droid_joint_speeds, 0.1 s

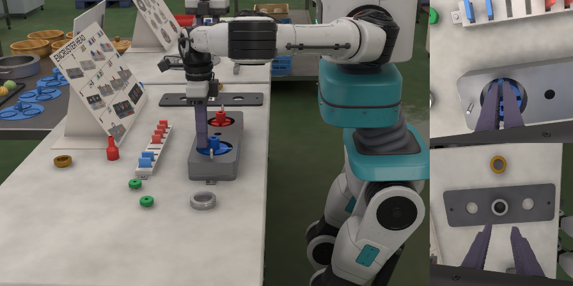R joints 95 56 -79 99 -85 104 -33, 461 -300 173, 0 0 -100, -98 22 0, 35. L joints 103 40 -108 108 96 -78 66, 432 166 67, 0 0 -100, 0 -100 0, 7. Torso joints 361. Base. Camera 249 1441 633, 11 -91 -41, -99 -10 -4

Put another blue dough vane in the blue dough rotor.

[0.00, 0.00, 0.00, 0.00, 0.00, 0.00, 0.00, 0.73, -0.01, 0.00, 0.00, 0.00, -0.01, 0.01, 0.00, 0.83, 0.000, 0.000, 0.000, 0.00]
